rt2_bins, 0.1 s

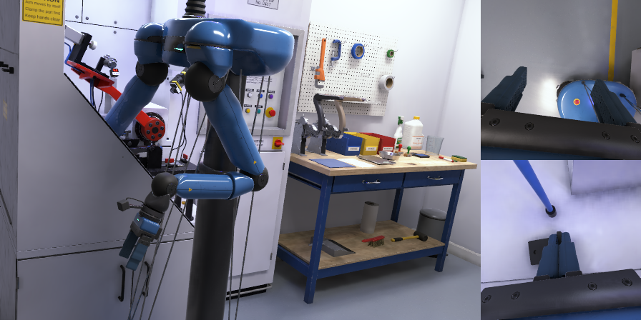R 260 -818 760, 2 -55 -84, -100 -8 3, 5. L 272 241 891, 42 6 -90, -12 -99 -12, 94. Base. Camera 657 1385 1457, -51 -83 -21, -86 50 11

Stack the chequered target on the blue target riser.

0 129 130 133 136 136 128 255 128 128 128 128 128 128 0 128 128 128
